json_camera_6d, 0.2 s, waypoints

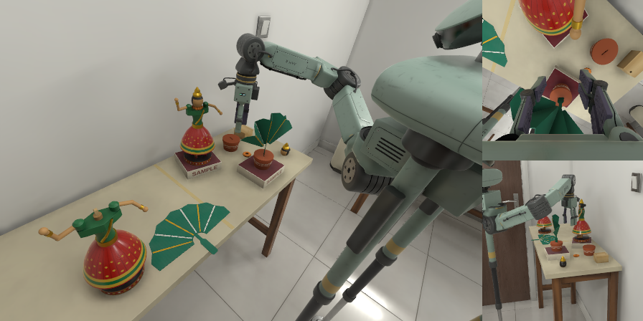R -5 -130 808, -13 80 58, 13 -57 81, 58. Base. Camera 1377, 11 -79 -60
{"arm": {"position": [-0.005, -0.130, 0.808], "rotation": [-0.982, -0.184, 0.033, 0.133, -0.565, 0.814], "gripper": 0.058}, "base": [0.000, 0.000, 0.000]}

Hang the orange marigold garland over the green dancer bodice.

{"arm": {"position": [0.021, -0.134, 0.865], "rotation": [-0.964, -0.234, 0.124, 0.238, -0.563, 0.792], "gripper": 0.058}, "base": [0.000, 0.000, 0.000]}
